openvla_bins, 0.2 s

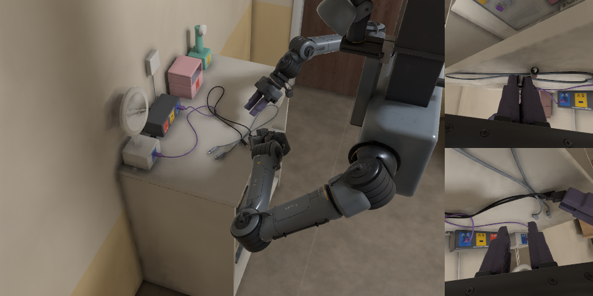R 106 -142 1859, -64 72 26, 47 64 -61, 27. L 114 -30 1832, -31 -10 94, -93 21 -29, 8. Base. Camera 1345, -1 -69 -73

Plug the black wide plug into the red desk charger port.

128 128 128 128 128 128 72 127 121 121 135 123 153 1 128 128 128
